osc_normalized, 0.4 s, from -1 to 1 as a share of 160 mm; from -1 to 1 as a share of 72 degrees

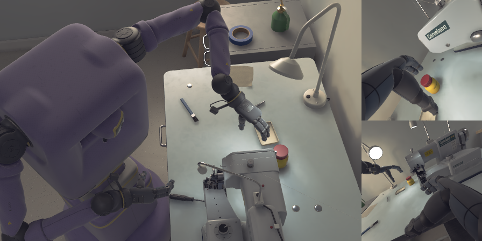R 384 30 871, -24 89 -39, 96 26 1, 83, tips 17 -11 104, 26 92 106, 7 92 106. L 531 364 910, 26 2 -96, -96 -6 -27, 83, tips 17 9 105, 26 -89 107, 7 -89 107. Camera 970 -366 2111, -44 41 -80, 74 66 -8

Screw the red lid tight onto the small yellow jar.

[0.000, 0.001, 0.000, 0.000, 0.000, 0.000, -1.00, 0.000, 0.000, 0.000, 0.000, 0.000, 0.000, 0.000, 0.000, 0.000, -0.041, -0.016, 0.013, 0.003, -0.020, 0.016, -1.00, 0.000, 0.000, 0.000, 0.000, 0.000, 0.000, 0.000, 0.000, 0.000]
